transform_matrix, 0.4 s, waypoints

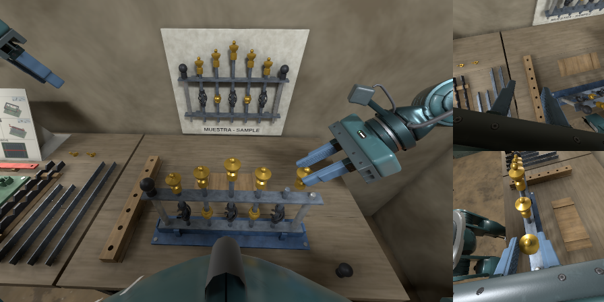R 336 -158 301, 2 71 -71, 100 -3 0, 32. L 487 375 424, 39 -18 -90, -45 -89 -1, 44. Base. Head 0 43. Camera 112 0 567, 73 0 -69, 0 -100 0
right matrix: 0.018 1.000 0.020 0.336 0.708 -0.027 0.706 -0.158 0.706 0.001 -0.708 0.301; gripper: 0.032
left matrix: 0.805 -0.449 0.389 0.487 -0.410 -0.893 -0.184 0.375 0.430 -0.011 -0.903 0.424; gripper: 0.044
base: 0.000 0.000 0.000
head: -0.002 0.755

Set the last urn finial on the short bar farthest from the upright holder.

right matrix: 0.018 1.000 0.019 0.336 0.707 -0.026 0.707 -0.136 0.707 0.000 -0.707 0.292; gripper: 0.000
left matrix: 0.805 -0.449 0.388 0.487 -0.410 -0.893 -0.185 0.375 0.430 -0.010 -0.903 0.424
